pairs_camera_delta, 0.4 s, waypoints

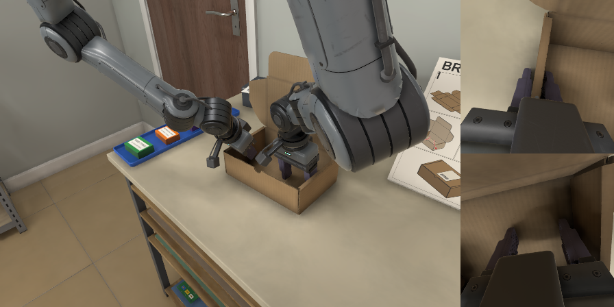R 169 64 837, 21 73 65, 68 38 -63, 64. L 49 -6 939, 39 37 84, 70 47 -53, 20. Base. Camera 560, -8 -82 -57

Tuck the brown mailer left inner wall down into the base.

R: position x=+1 y=+1 z=-1 rotation rx=+0.4 ry=+0.1 rz=-0.5 | L: position x=+1 y=+11 z=+8 rotation rx=+1.6 ry=+0.7 rz=-0.1 grip=+15 | base forward=+0 left=+0 turn_left=+0.0
